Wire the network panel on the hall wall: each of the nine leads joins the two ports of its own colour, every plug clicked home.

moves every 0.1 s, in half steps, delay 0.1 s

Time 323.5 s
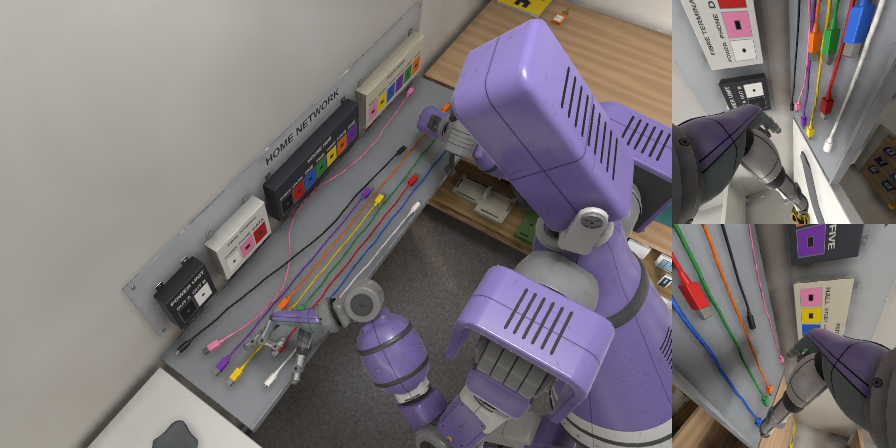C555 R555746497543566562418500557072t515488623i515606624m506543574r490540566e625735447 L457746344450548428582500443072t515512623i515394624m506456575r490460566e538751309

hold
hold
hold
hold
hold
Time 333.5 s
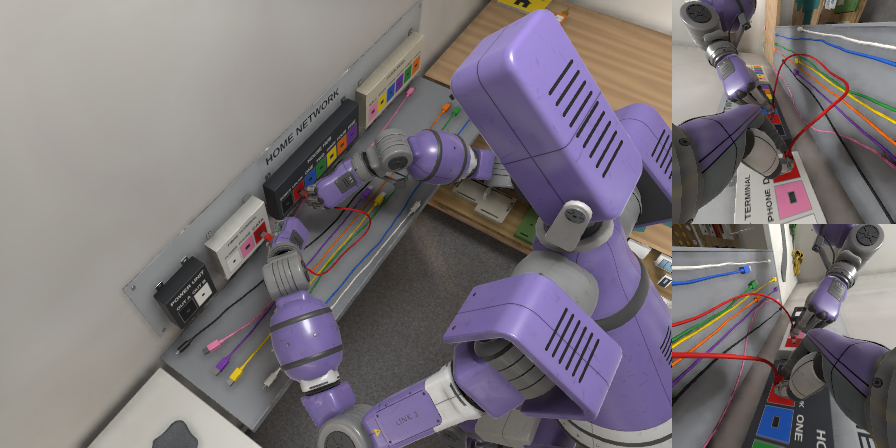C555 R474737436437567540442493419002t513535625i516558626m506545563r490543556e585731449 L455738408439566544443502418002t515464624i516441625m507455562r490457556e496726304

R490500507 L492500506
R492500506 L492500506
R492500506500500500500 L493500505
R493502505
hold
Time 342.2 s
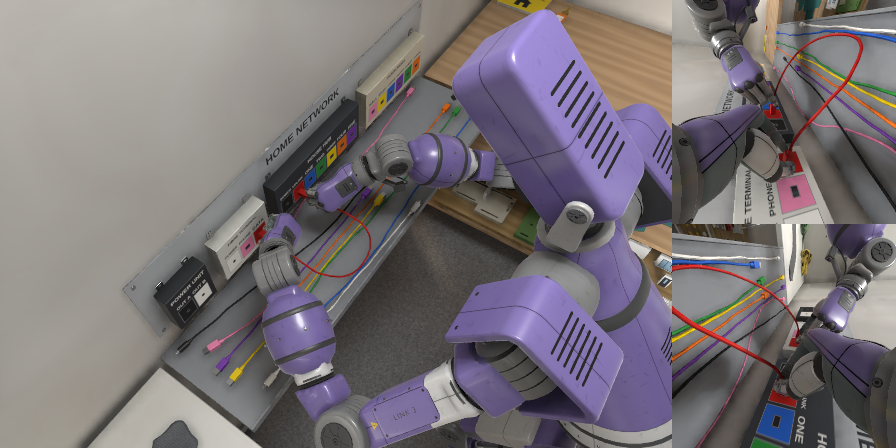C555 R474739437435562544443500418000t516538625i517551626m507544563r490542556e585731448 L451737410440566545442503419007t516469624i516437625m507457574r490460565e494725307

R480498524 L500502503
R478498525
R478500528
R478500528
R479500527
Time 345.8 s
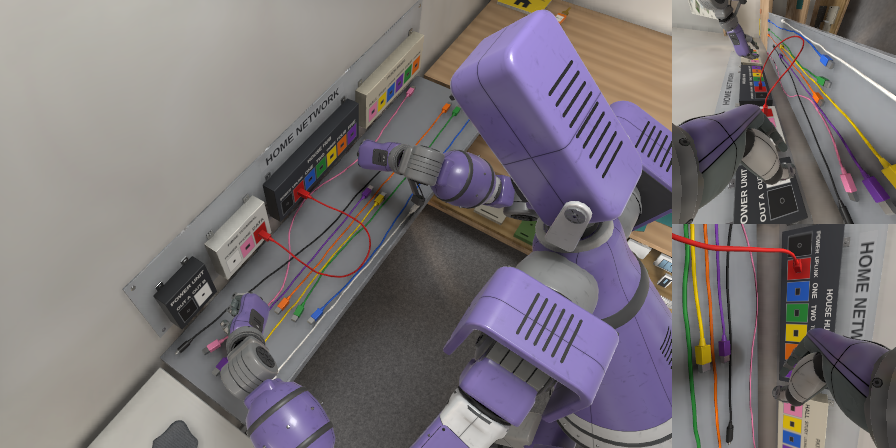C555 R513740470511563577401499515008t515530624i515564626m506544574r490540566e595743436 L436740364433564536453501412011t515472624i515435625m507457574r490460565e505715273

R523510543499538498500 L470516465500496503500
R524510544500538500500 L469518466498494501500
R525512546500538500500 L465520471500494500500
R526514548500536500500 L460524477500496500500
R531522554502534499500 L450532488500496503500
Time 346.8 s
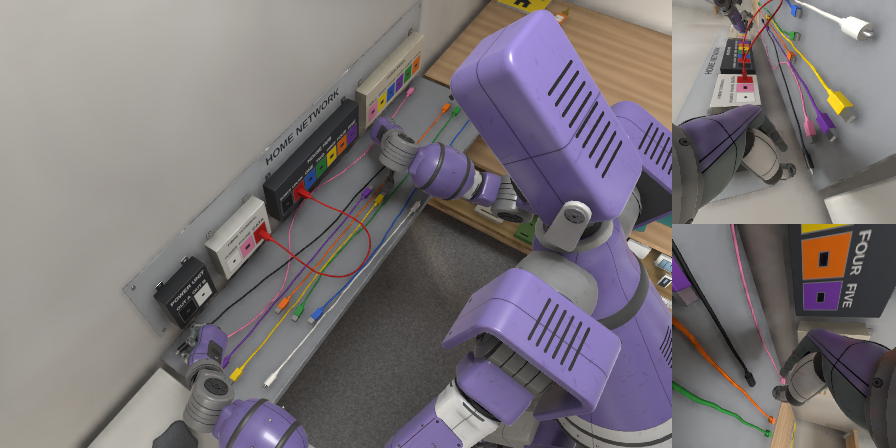C555 R528752494553563557427501568008t515530624i515564626m506544574r490540566e590742435 L414754355429563532459501409011t515472624i515435625m507457574r490460565e500721285

R500520500 L487510509
hold
hold
hold
L497508502502500506500t500506500i500493500
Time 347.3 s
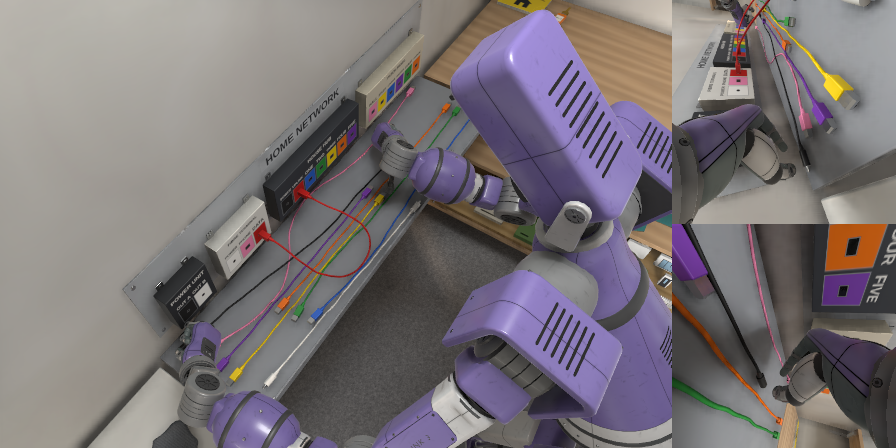C555 R528757495553563557427500568008t515530624i515564626m506544574r490540566e591743435 L411757357429563531460500409011t515472624i515435625m507457574r490460565e498722289

L492518506502500510500t500507500
L490526507505500514500
L490530507507500517500
L493530505r500500501
L495524503502500506500
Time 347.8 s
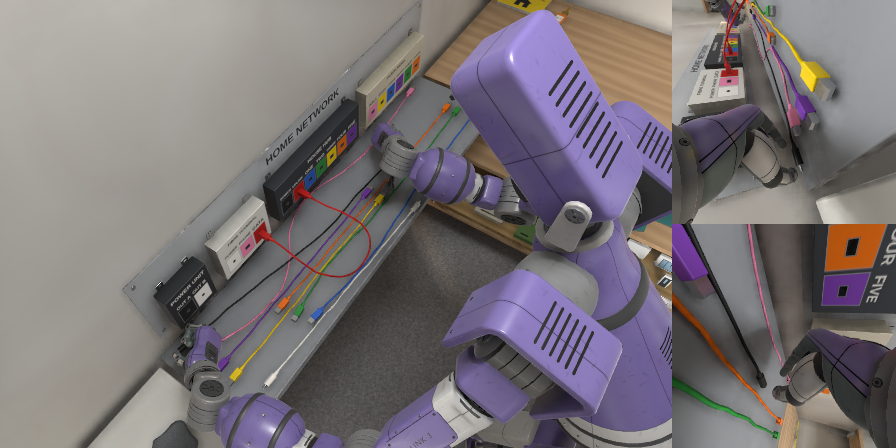C555 R528757495553563557427500568008t515530624i515564626m506544574r490540566e591743435 L409762359423554534459500409021t515479624i515428625m507457574r490460566e500726292

L496516501
L498514501500500500500
hold
Lt501497500i501502500r500500499
Lt501492499i501507499m500500498r500500498
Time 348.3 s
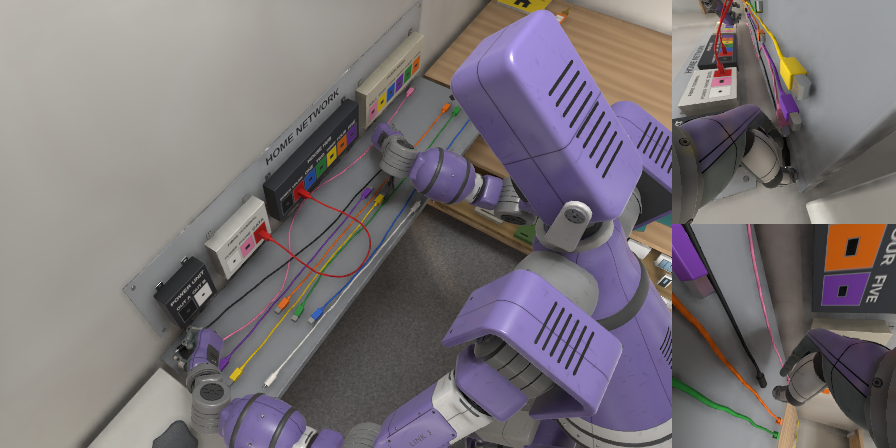C555 R528757495553563557427500568008t515530624i515564626m506544574r490540566e591743435 L408765359422553534459500409022t515479624i515428625m507457574r490460566e501728295

Lt500501500i500500501m499500500r500500499
Lr500500501
Lt500502500
Lt500495500i500505499r500499500
Lt501489499i501510498m500500497r500500497
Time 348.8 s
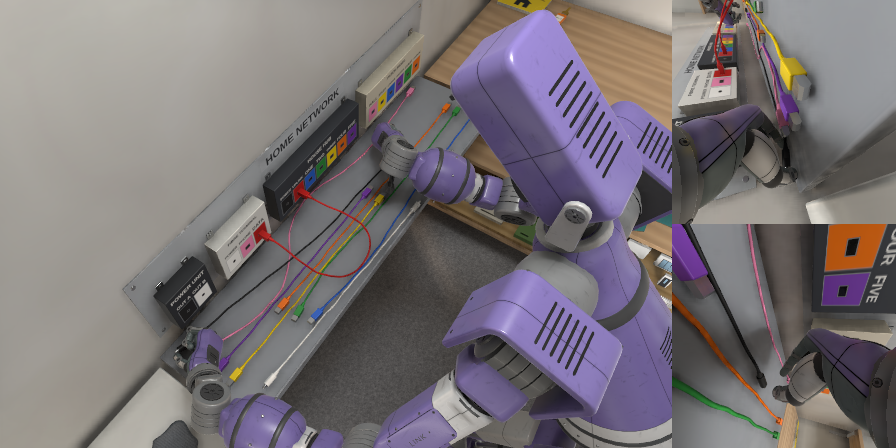C555 R528757495553563557427500568008t515530624i515564626m506544574r490540566e591743435 L408765359422553534459500409021t515478624i515428626m506457574r490460566e501728295

Lt501486498i502514497
Lt501491498i502510498m500500497r500500497
L505494497t501495499i501505499m500500497r500500497
L510486493t501494499i501506499m500500497r500500497
L521480488t500496499i500504499m500500497r500500497
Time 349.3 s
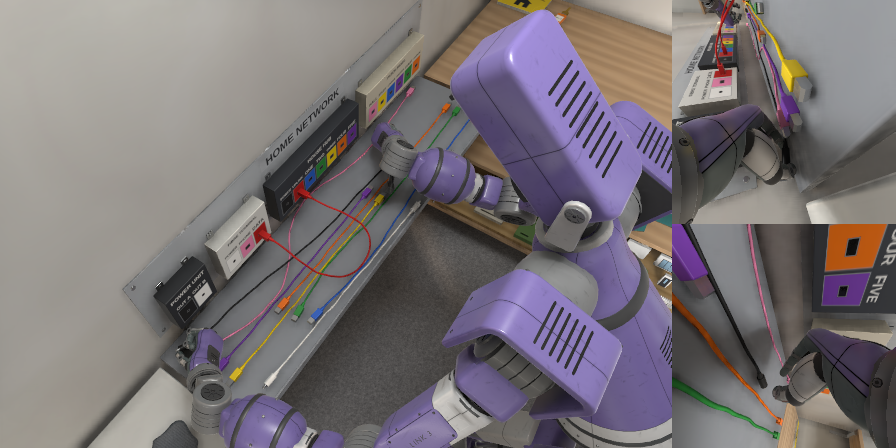C555 R528757495553563557427500568008t515530624i515564626m506544574r490540566e591743435 L408765359422553534459499409012t515472624i516433625m506457569r490460561e501728295

L530482484501504502500m500500497
L540488480500506500500m500499498r500499498
L544494479500508500500
L548498478500508500500
L550500477500510500500
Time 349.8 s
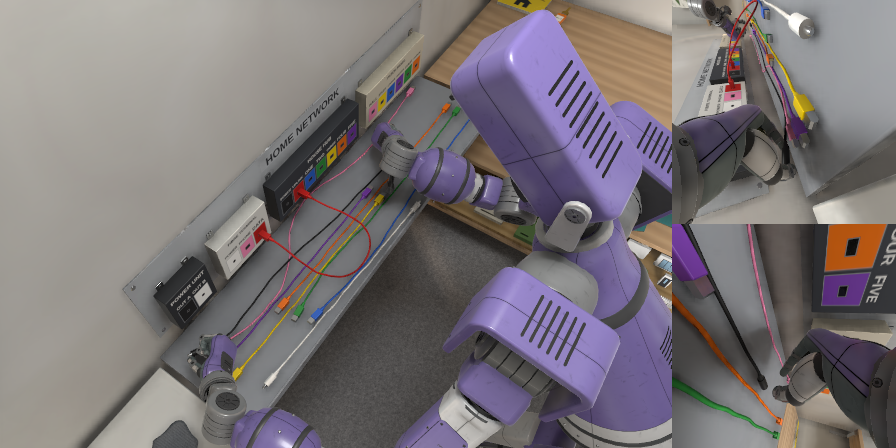C555 R528757495553563557427500568008t515530624i515564626m506544574r490540566e591743435 L418761354424553537456499410013t515473624i516433625m506456565r490459558e507728285

L548500478500510500500
L548500478500510500500e530492462
L548500478500510500500e530490462
L547498477500510500500m500500501
L547500477500508500500
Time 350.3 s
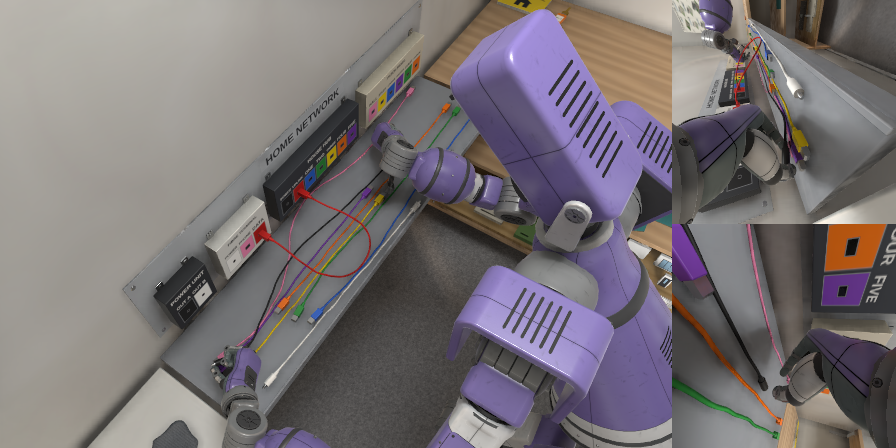C555 R528757495553563557427500568008t515530624i515564626m506544574r490540566e591743435 L431761349427553544448499415013t515473624i515433625m506456565r490459558e515727275

L547500477500508500500
L547502480500508500500
L545502481502508499500
L536506482502506499500
L527512486500504500500
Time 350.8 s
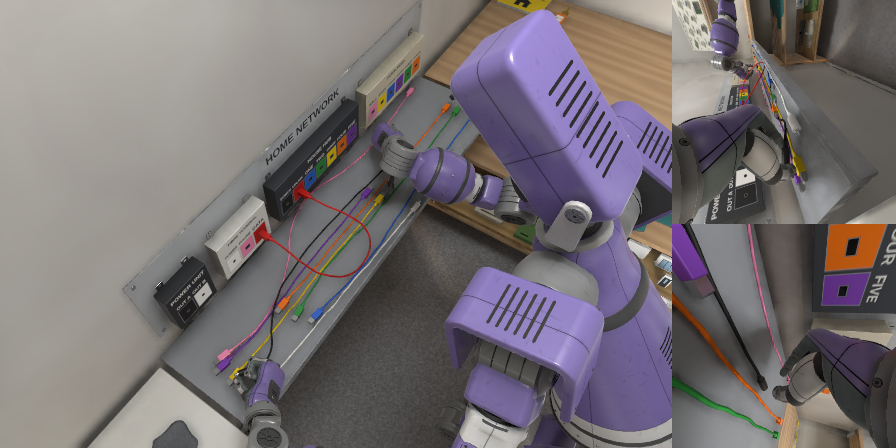C555 R528757495553563557427500568008t515530624i515564626m506544574r490540566e591743435 L443761343430553549442499418013t515472624i515433625m506456566r490459558e524726268

L518516490
L511516492
L507510495
L502504499
hold
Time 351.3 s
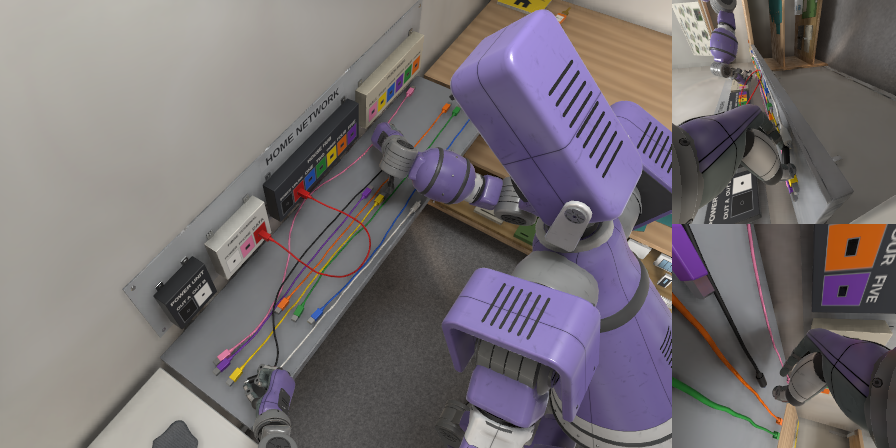C555 R528757495553563557427500568008t515530624i515564626m506544574r490540566e591743435 L447764341431552549442499419013t515472624i515433625m506456566r490459558e529727266

hold
hold
Lr500500501
Lt500498500i500502500r500500501
Lt500501500i500499500r500500499
Lt500501500i500499500r500500499
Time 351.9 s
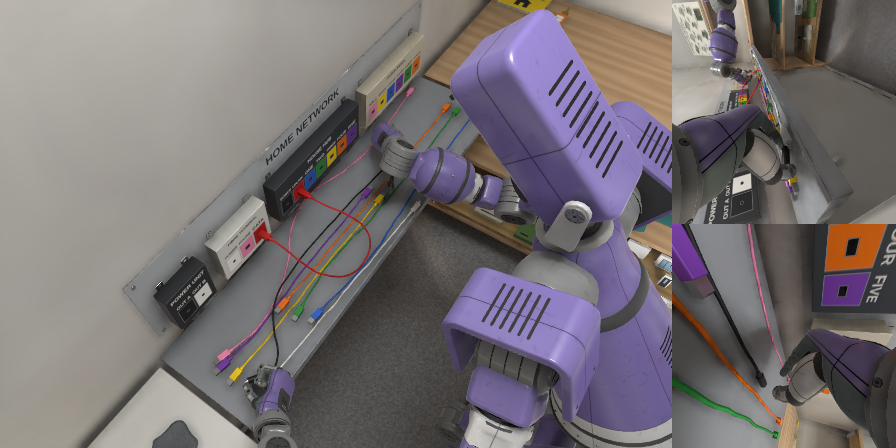C555 R528757495553563557427500568008t515530624i515564626m506544574r490540566e591743435 L447765341431553549442499419014t515473624i515432625m506456566r490459559e528727266

Lt500502500i500498500
Lt500502500i500498500
hold
hold
hold
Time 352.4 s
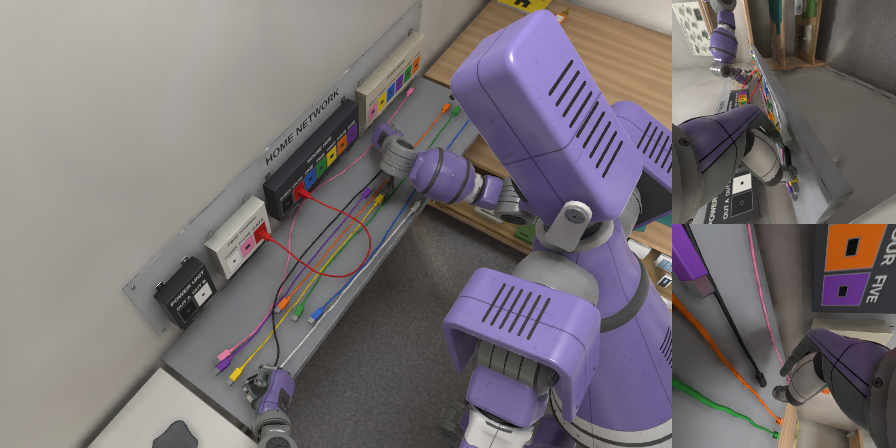C555 R528757495553563557427500568008t515530624i515564626m506544574r490540566e591743435 L447765341431553549442499419018t515475624i515430625m506456566r490459558e528727266

hold
hold
L501498502499496498500
L501494502497488495500e501486487
L501494502496480491500
L501494502495472489500i500501500
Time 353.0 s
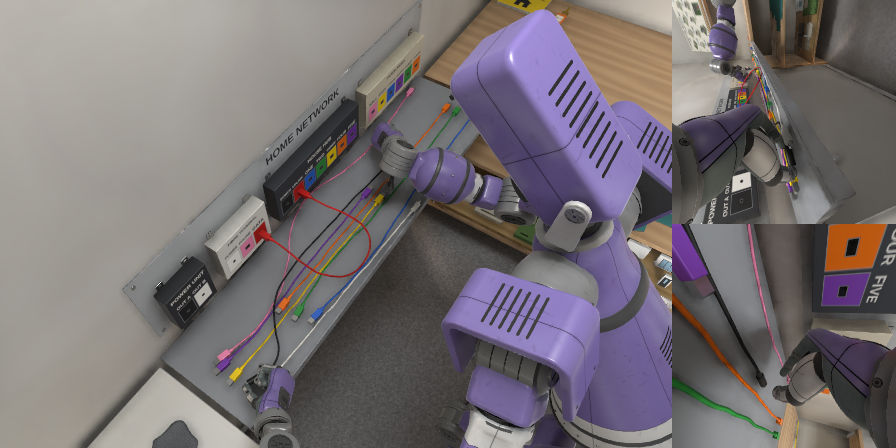C555 R528757495553563557427500568008t515530624i515564626m506544574r490540566e591743435 L447764341430554546445499417018t515476624i515430625m506456566r490459558e529726265

L501494504496468488500
L502494506496464488500
L502494506498464487500
L502492506498464487500t500501500r500500501
L501492504499464488500m500500501
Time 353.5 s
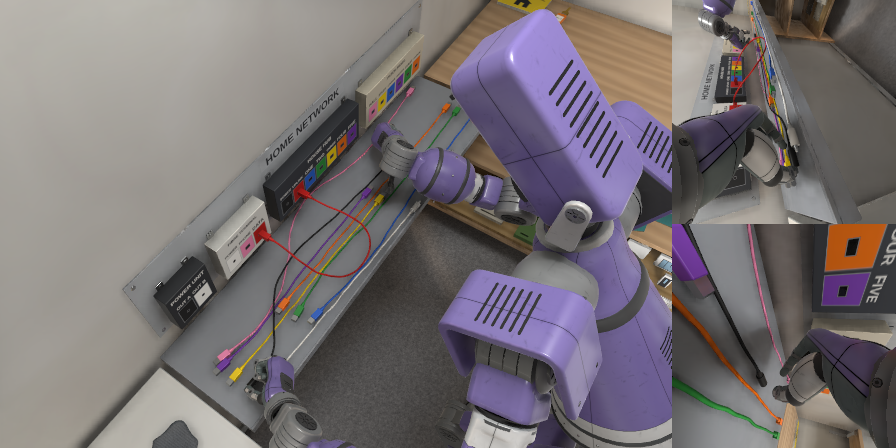C555 R528757495553563557427500568008t515530624i515564626m506544574r490540566e591743435 L447763341426563523471501404018t515476624i515430625m506456566r490459558e528718260

L499494506501460492500t500502500i500499500m500501504r500501504
L498494504501460494500i500498500m500500502r500501505
L500494503499460496500t500502500m500500502r500501505
L500494503499460498500m500500502r500500504e541576573
L499494506498460501500m500500502
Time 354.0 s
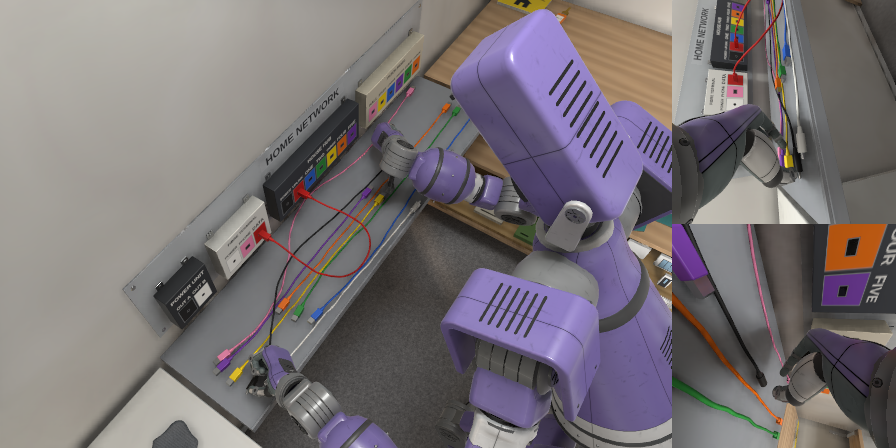C555 R528757495553563557427500568008t515530624i515564626m506544574r490540566e591743435 L447761341428569498505502400020t515478624i515429625m506456569r490460563e535732269

L499496506498462504500i500499500m500500502
L501496504498460504500m500500502r500500501
L501496504496462505500m500500502
L499496506495464506500m500500502
L499496506493468507500m500500502
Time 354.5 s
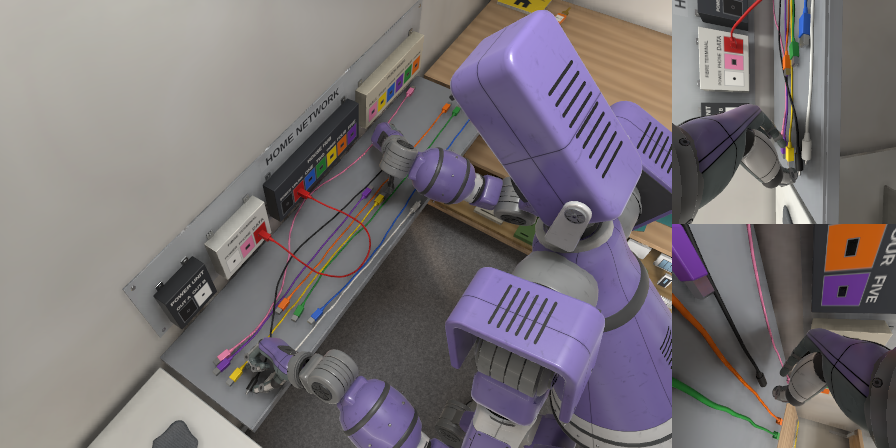C555 R528757495553563557427500568008t515530624i515564626m506544574r490540566e591743435 L447760342432567471540501408022t515479624i515427625m506457572r490460566e544747291

L501496504495472506500
L502490506495482503500e501508533
L504482509497490502500e489500508
L503484505e489498498
L502494503e496500498
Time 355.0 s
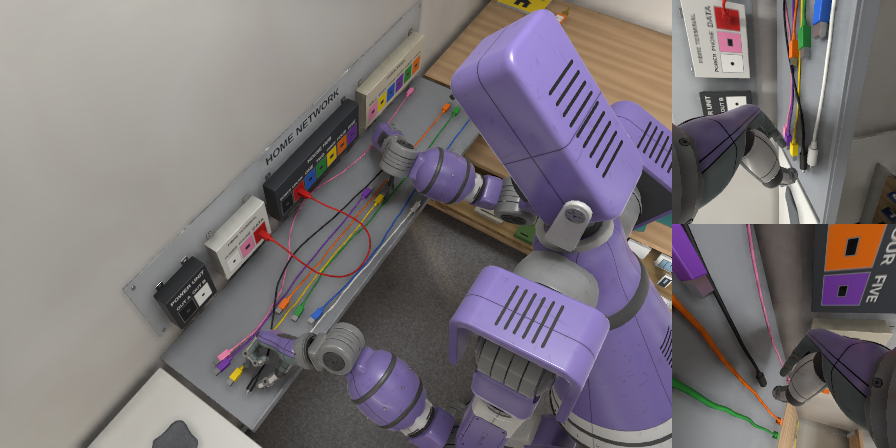C555 R528757495553563557427500568008t515530624i515564626m506544574r490540566e591743435 L447757343437563455558500418022t515479624i515427625m506457574r490460566e546751303

hold
hold
R498504497502498499500t500501500i500498500 L501504504498492501500e496500505
R495508493503498498500t500505500i500494500 L501510509497482502500t500494500i500505500e492502513
R493512490505498497500 L501514512495474503500t500489500i500511500e489504527
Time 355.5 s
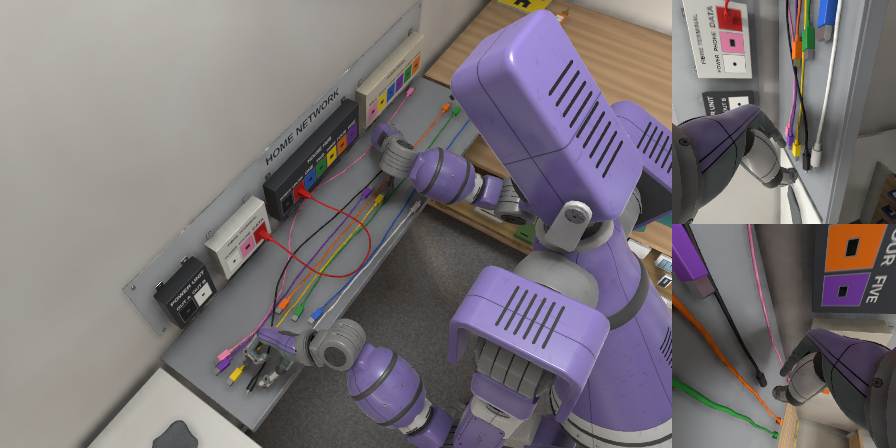C555 R528757494553562557427500568008t515531624i515563626m506544574r490540566e591743434 L448757343438562453560500420022t515479624i515427625m506457574r490460566e545751303

R493512490507498495500t500503500i500497500 L501514512495470506500t500489500e488506535
R494512492507496495500t501505499i501494498m500500499r500500499 L500512514495466506500t500490500i500511500e484504540
R494514492507496495500t500502500i500499500m500499500r500501500 L499512513493464507500t500499499i500503499e476502543
R494514492505496494500t500501500r500500501 L500512510492466506500t500501500i500501500e473498538
R495516493505498494500m500500501r500500501 L500516510493468505500t500500501i500501500e470498531
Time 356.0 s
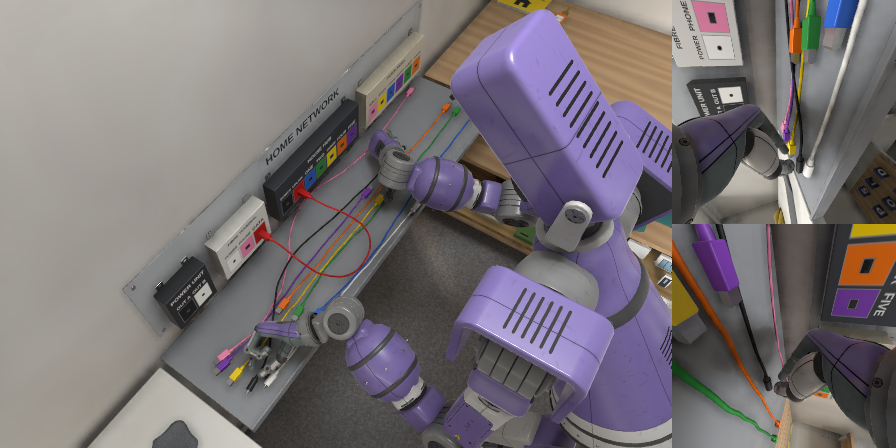C555 R527760492554557562425499566000t515537624i516555625m506544574r490540565e591744433 L448760346450557434580500440002t515466624i516441625m506457574r490460566e541752312

R497518495505498497500 L500518507495478503500t500496499i500504499m500500499r500500499e475496517
R498522497 L500520503497490502500t500499500i500501500m500500501r500501500e484496501
R499518498 L500518500t500499500m500500501r500501500e490496490
R502514499 L500514500t500496499i500503499m500500499r500500499e490498490
L500508500502500499500t500500501i500500501m500500499r500499500e493498493
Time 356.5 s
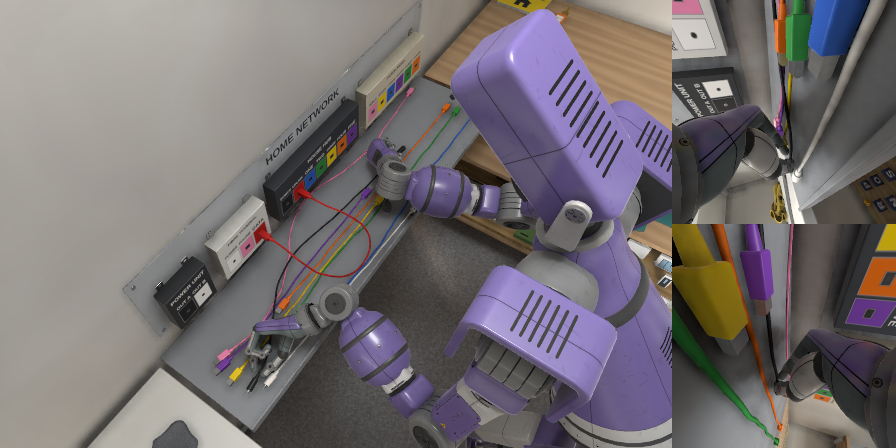C555 R526764491555554564424500565000t515537624i516557626m506543575r490540566e591744432 L449764347460552425589500454001t515465624i516442625m506457575r490460566e535751315

Lt500499500i500501500
L500502500t501495498i501505498m500500498r500500499
Lt501488496i502511496m500500497r500500497
Rt500497500i500502499
Rt500492500i499509499 Lt500495498i501505498m500500499r500500499
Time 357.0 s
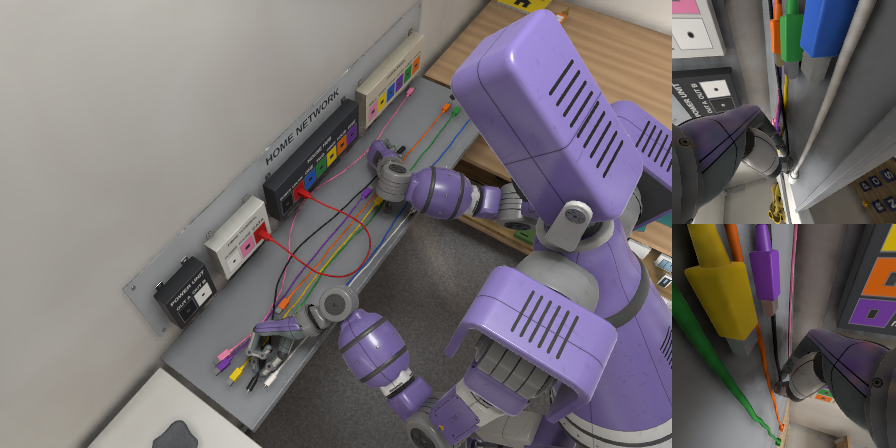C555 R526765491555554564424499565000t515537624i516557626m506543575r490540566e591744432 L448765347461553425589500454000t516461623i516445624m506456572r490460564e535751315

R498502501t500492500i499511499 Lt500504500i500496500m500500502r500500502
Rt500493500i499511499 Lt500510501i499490501r500500503
Rt501495500 Lt500511502i499489502m500500502
R500500500i500501500 Lt500509501i499489502m500500502
Ri500497501 Lt500506501i499492501m500500501
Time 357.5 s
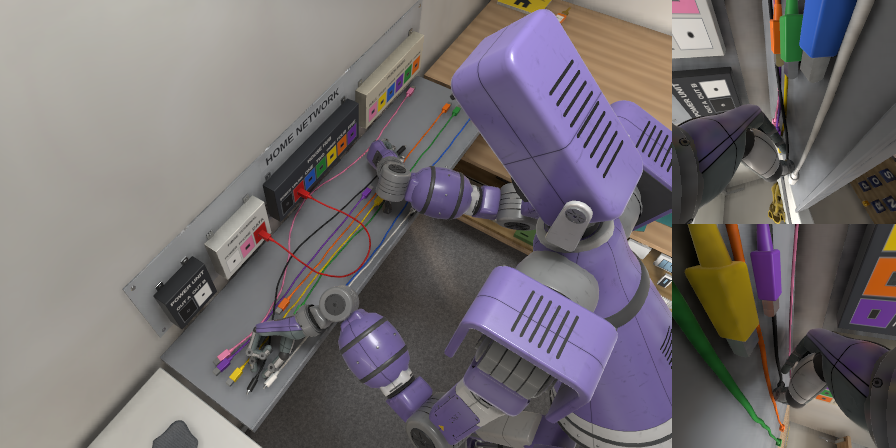C555 R526766491555554564424500565014t514528624i515569624m506544575r490540566e591744432 L449765347461553425589500454007t515469624i516438625m506456573r490460566e535751314

Lt500504500
Rt502499501i500497501
Rt501503500i500499500m500500499r500500499 Lt501502500
Rt501508499i501495499m500500497r500500497 Lt501501500i500499500
Lt501496499i500504499
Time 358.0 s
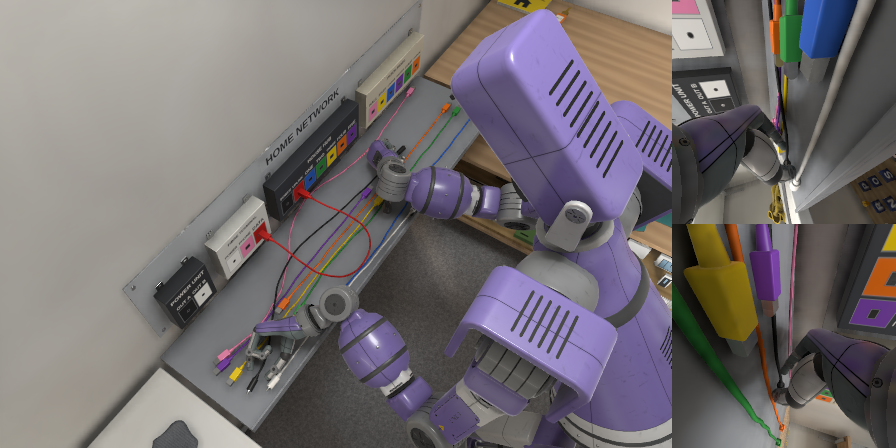C555 R526765491555554564424500565013t514527624i515567625m506543574r490540566e591744432 L449765347461553425589500454015t514474624i515431626m506456574r490460566e535751315

Rm500500497r500500497 Lt501491498i501510498m500500497r500500498
Rm500500497r500500497 Lt502486497i502514497r500500497
Rm500500497r500500497 Lm500500497r500500497
R502502503t500498500i500499500m500500497r500501498 L498502494t501493499i501507498m500500497r500500497
R507502507 L495502489t500499501i500502500m500500497r500500497
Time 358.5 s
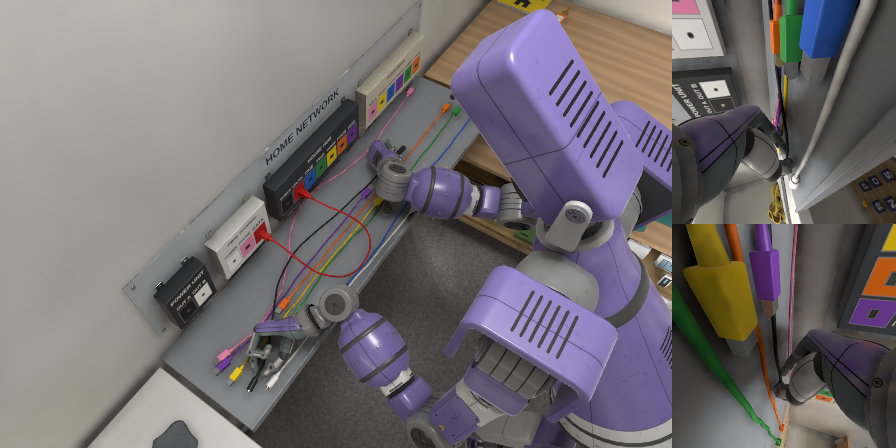C555 R526765491555554564424499565004t515534623i516564625m506544569r490540561e591744432 L449765347461553425589500454000t516462622i516443623m506456571r490460563e535751315

R511502512 L490502482t499507502i499494502m500500497r500500497
R512502514i500501500 L489502481r500499498
R511502512t501498501m500500501r500500501 L492502481t500505501i500496501m500500501r500499501
R507502510t500498501m500500502 L492502486t500501501i500498501m500500503r500500503
R503502505i499502501r500500502 Lm500500503r500501504
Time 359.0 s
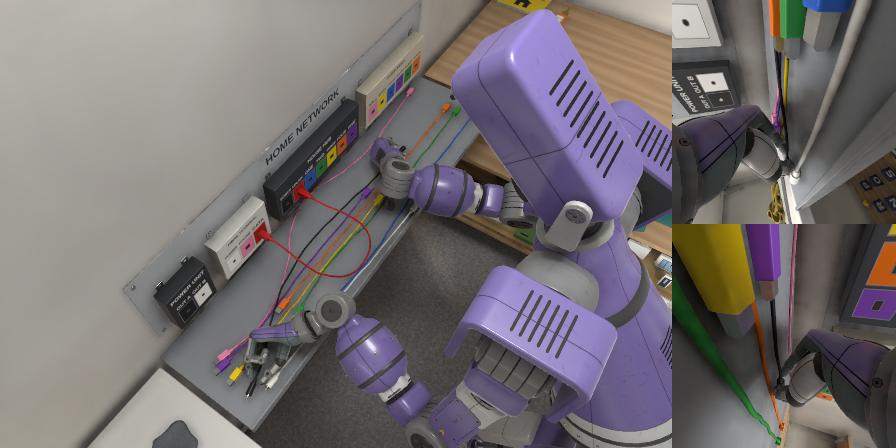C555 R528765494554554564424499565007t515532623i516563624m506544568r490541560e593744433 L447765343461553425589500454004t515467623i516440625m507456568r490459560e534751312

Rm500500502 L498502497t500504500i499496500m500500503
Rt501499500m500500502r500499502
hold
Lt501503501i500497501m499500502r500500502
Rm500500501r500500501 Li500497501
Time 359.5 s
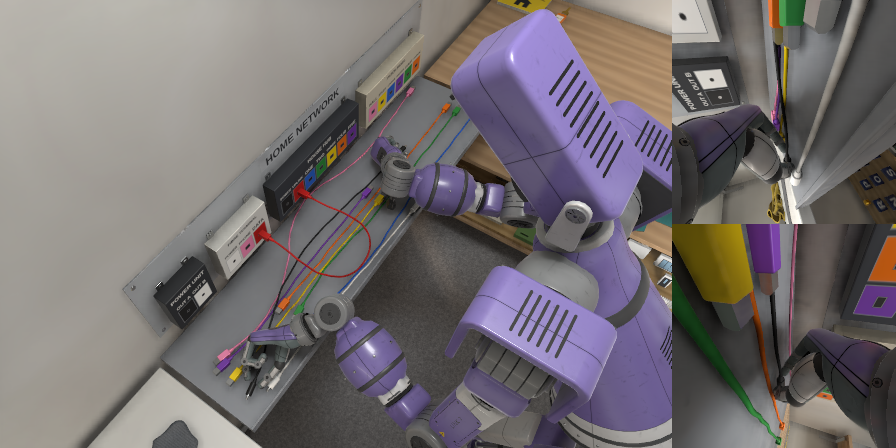C555 R529765494555554564424500565009t514530624i515565625m507543571r490540563e594744433 L446765342461553425589500454009t514471624i515437624m507456572r490460564e534751311

Lt501502501i500497501m500500502r500500502
Li499497501
hold
Rt501499500m500500501
Lt502501500i500499500
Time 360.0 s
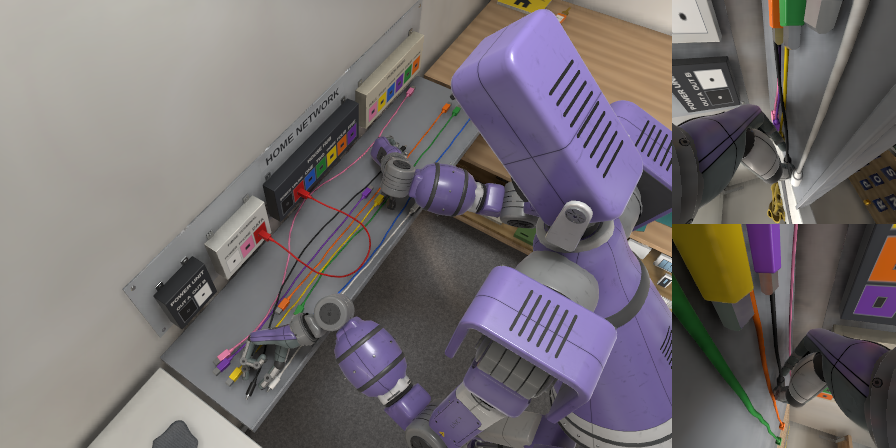C555 R529765494555554564424500565009t514530624i515565625m507543571r490540564e594744433 L446765342461553425589500454012t514472625i515433626m506456574r490460566e534751311

L499502498500498500500
L498502497500492500500
L497502495500486500500i500500499
L497502492500482500500i500501499
L497502492500482500500
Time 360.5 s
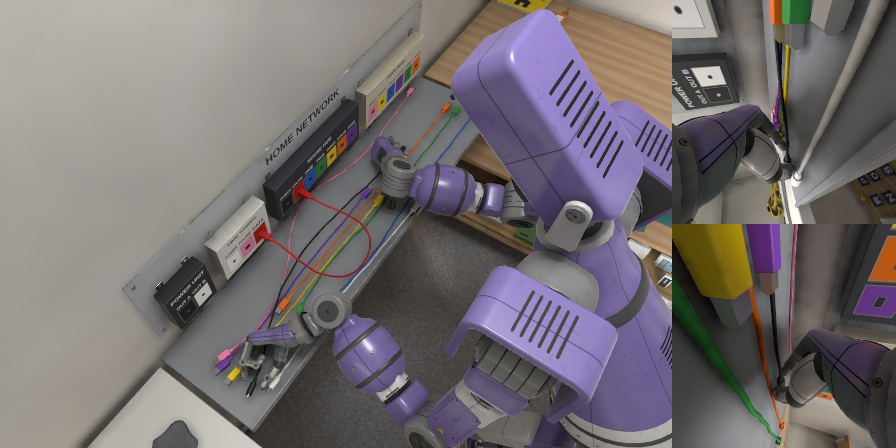C555 R529765494555554564424499565009t514530624i515565625m507543572r490540564e594744433 L446765342465553423591500458013t514472624i515433626m507456575r490460566e533751314

L497502492500488500500i500501500
L496502491
hold
Lt503501500
hold
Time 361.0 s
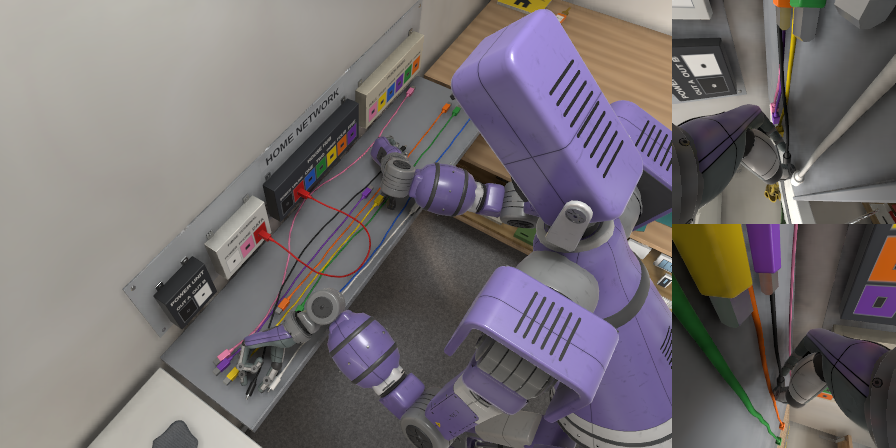C555 R529765494555554564424499565009t514530624i515565625m507543572r490540564e594744433 L446765340471553420594500466012t514472624i515434625m507456575r490460566e532751317

hold
Li500500501
hold
Rt501506500i501496499 Lt503501501
Rt501511498i501492498m500500498r500500498
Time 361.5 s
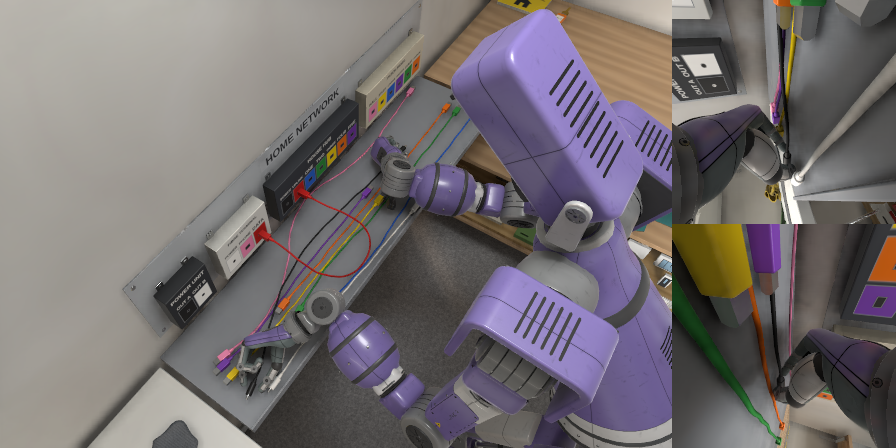C555 R529765494555554564424499565009t514530624i515565625m507543572r490540564e594744433 L446765340471553420594500466012t515473624i515434626m507456575r490460566e532751317

Rt502515496i502487496m500500497r500500497
Rm500500497
Ri502489497m500500497r500500497
Rm500500497 Li500500499
Rm500500497r500501497
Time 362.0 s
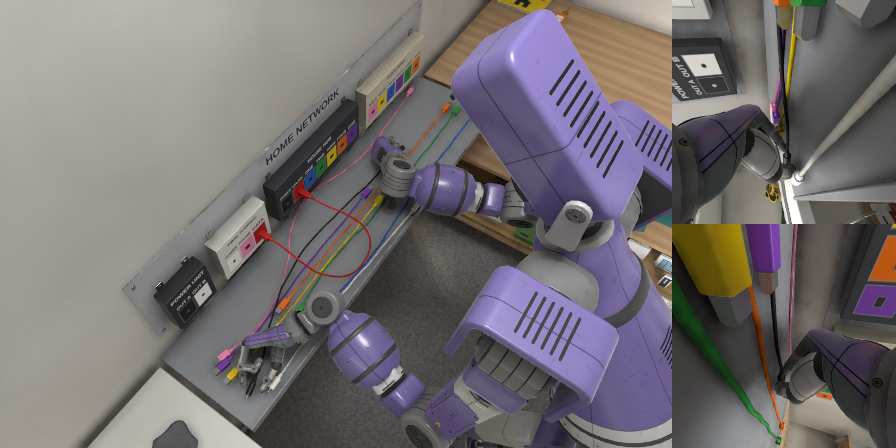C555 R529765494554554564424499565000t515538623i516561624m507543568r490540560e594744433 L446765340471553420594500466012t515472625i515434626m507456575r490460566e532751317

Rt501509497i502489496m500500497r500501497 Lt504501500
Rm500500497
hold
Rm500501498r500501499
hold
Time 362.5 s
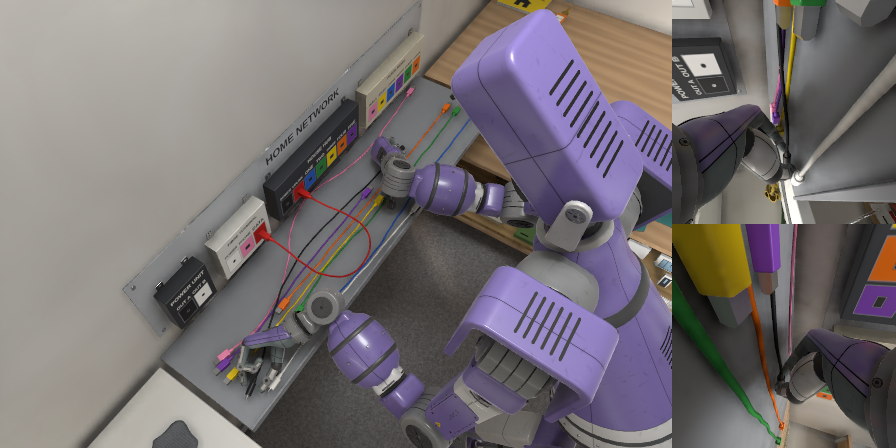C555 R529765494554554564424499565000t515538623i516561624m507544563r490542556e594744433 L446765340471553420594500466012t515473624i515435625m507456575r490460566e532751317

Lt504500500
hold
hold
hold
hold
hold
Li500499501
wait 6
Lt505500501
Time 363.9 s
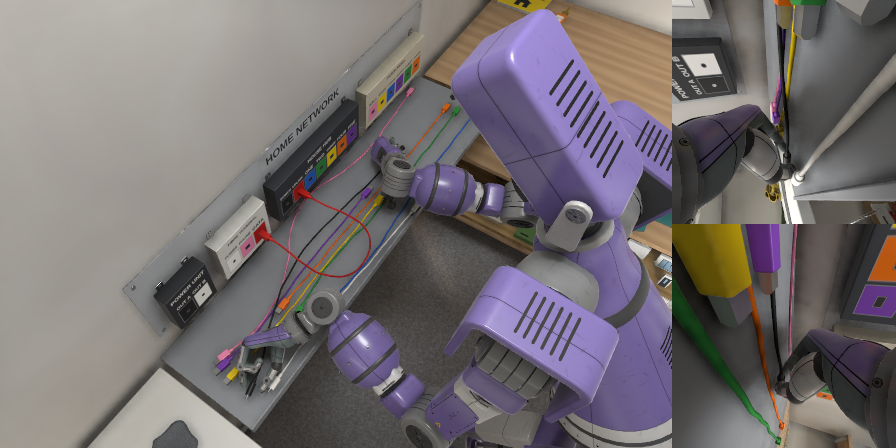C555 R529765494554554564424499565000t515538623i516561624m507544563r490542556e594744433 L446765340471553420594500466012t515472624i515434626m507456575r490460566e532751317

hold
hold
Li500500499
hold
hold
hold
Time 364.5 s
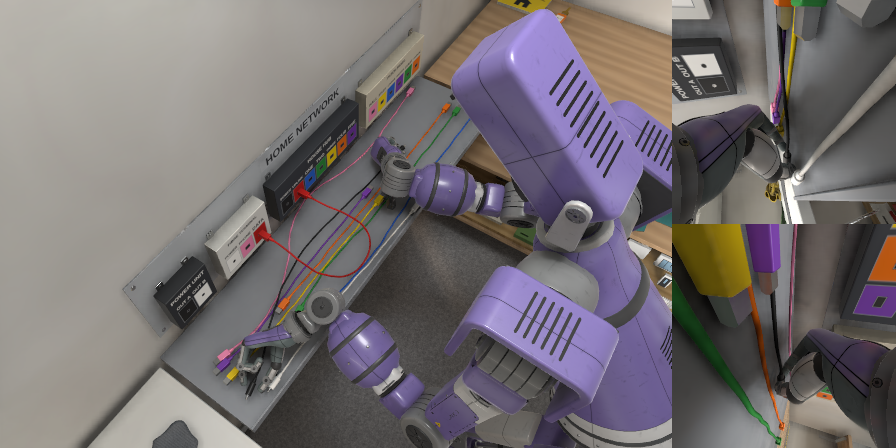C555 R529765494554554564424499565000t515538623i516560624m507544563r490542556e594744433 L446765340471553420594500466012t515472625i515434625m507456575r490460566e532750317

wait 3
Lt505500499
hold
hold
Lt504500500
hold
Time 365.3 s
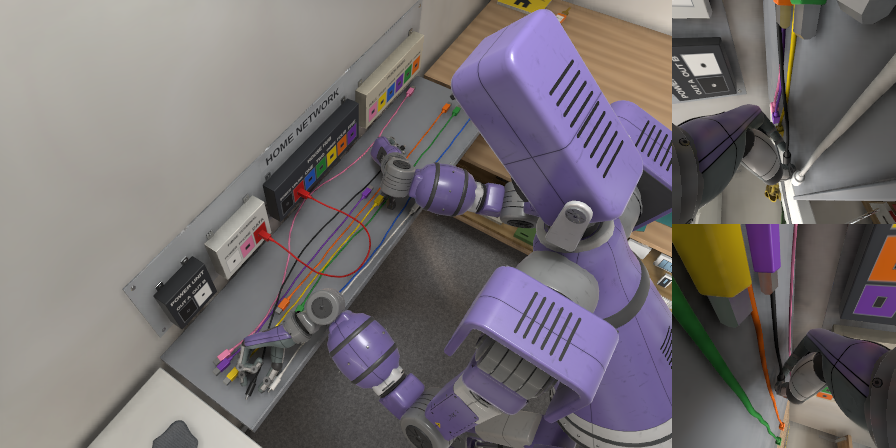C555 R529765494554554564424499565000t515538623i516560624m507544563r490542556e594744433 L446765340471553420594500466012t515473624i515434625m507456575r490460566e532750317

hold
hold
Li499500501
Lt504499501
hold
Li500501500
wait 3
